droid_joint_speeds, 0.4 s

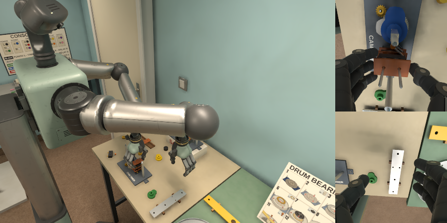R joints 99 54 -122 116 -65 -6 -131, 438 -290 189, 0 0 -100, 17 -99 0, 73, tips 0 -46 145, 23 45 147, 0 44 147, -23 45 146. L joints 79 -1 -117 100 -66 -14 10, 336 -47 93, -3 1 -100, 100 0 -3, 54, tips 0 38 145, 23 -29 146, 0 -34 146, -23 -30 146. Torso joints 940. Base. Camera -56 -811 939, 53 66 -53, 78 -62 0

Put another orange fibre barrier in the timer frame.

[0.00, 0.00, 0.00, 0.00, 0.00, 0.00, 0.00, 0.42, 0.000, 0.000, 0.000, 0.000, 0.000, 0.000, 0.000, 0.000, 0.000, 0.000, 0.000, 0.000, -0.04, -0.01, -0.03, -0.05, 0.03, -0.02, -0.04, 0.69, 0.000, 0.000, 0.000, 0.000, 0.000, 0.000, 0.000, 0.000, 0.000, 0.000, 0.000, 0.000, 0.000, 0.000, 0.000, 0.000]
